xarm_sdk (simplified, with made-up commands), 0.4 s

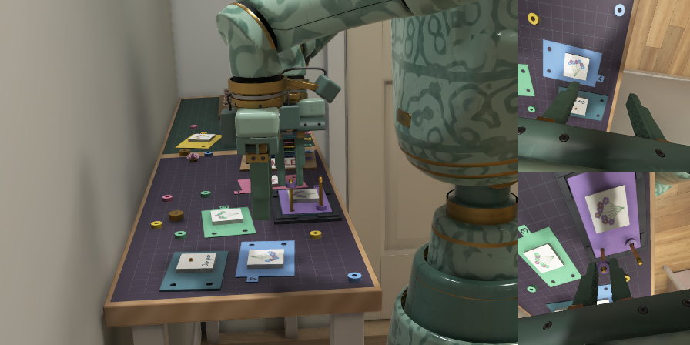R 380 116 66, 3 18 -98, -99 16 0, 17. L 460 330 113, 0 -1 -100, 22 98 -1, 66. Base. Camera 589 1147 406, -15 -94 -30, -98 17 -5
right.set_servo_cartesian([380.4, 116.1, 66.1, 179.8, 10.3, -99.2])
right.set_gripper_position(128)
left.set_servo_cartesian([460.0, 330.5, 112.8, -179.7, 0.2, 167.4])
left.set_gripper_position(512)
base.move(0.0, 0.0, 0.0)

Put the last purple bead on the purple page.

right.set_servo_cartesian([380.7, 115.4, 32.7, 179.8, 10.4, -99.2])
right.set_gripper_position(83)
